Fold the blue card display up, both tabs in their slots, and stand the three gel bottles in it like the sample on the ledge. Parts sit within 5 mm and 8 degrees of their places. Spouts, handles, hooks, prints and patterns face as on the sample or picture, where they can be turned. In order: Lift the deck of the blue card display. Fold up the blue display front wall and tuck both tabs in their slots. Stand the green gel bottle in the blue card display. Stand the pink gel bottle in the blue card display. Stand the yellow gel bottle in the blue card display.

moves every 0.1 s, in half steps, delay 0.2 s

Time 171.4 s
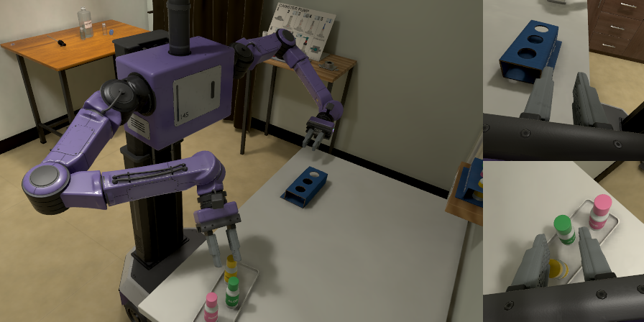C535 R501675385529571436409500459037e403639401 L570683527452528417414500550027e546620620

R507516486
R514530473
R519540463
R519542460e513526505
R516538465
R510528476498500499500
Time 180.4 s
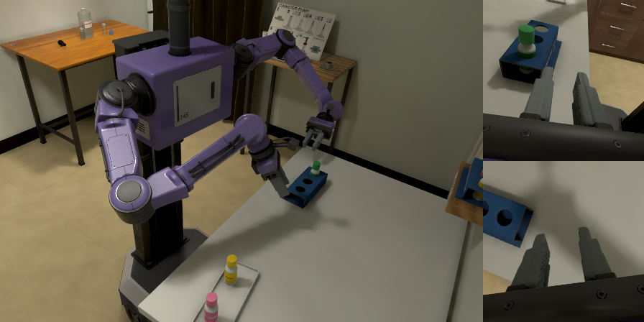C535 R538671448552586495488502401037e443648405 L570683527452528417414500550027e546620620

R393500347491556500500e370470486
R393502347490556497500e371464496
R393502347488558494500e371462505
R395504346487560491500
R397504347484564487500
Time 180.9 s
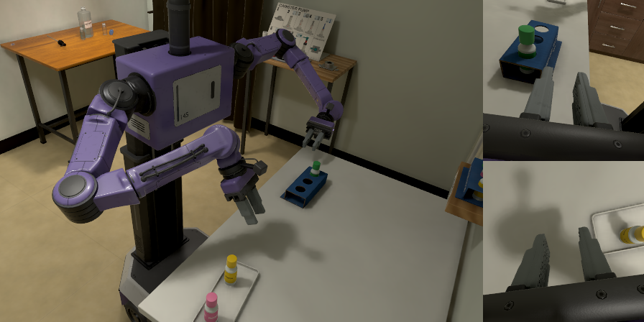C535 R516671417545585472451497413037e416642400 L570683527452528417414500550027e546620620

R401508352484566483500
R415508370483564480500
R432510392483558480500
R453514421487542486500
R471516444490524493500
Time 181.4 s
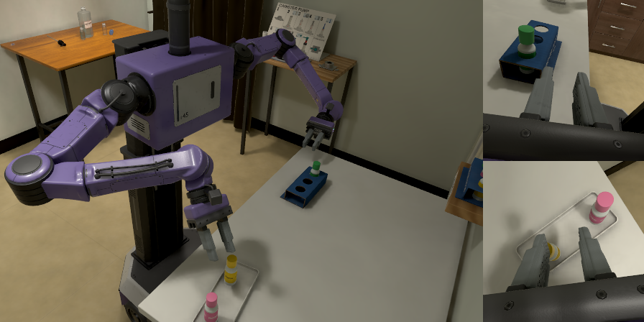C535 R496672386535576446418497443037e394633403 L570682527452528417414500550027e546620620

R484512469
hold
hold
hold
hold
